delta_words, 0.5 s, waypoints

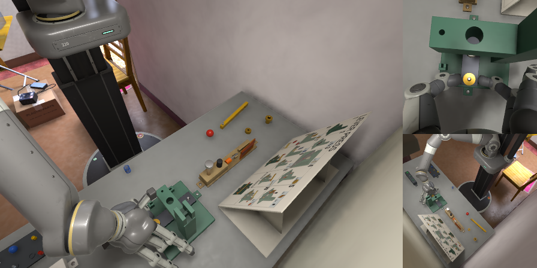R -128 633 195, 32 90 30, 68 0 -73, 32, tips 0 -29 158, 30 122 159, 0 27 160, -30 125 157. Camera 667, 0 76 64, 100 0 0

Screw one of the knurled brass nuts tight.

R close 11t500502500i500502498m500490500
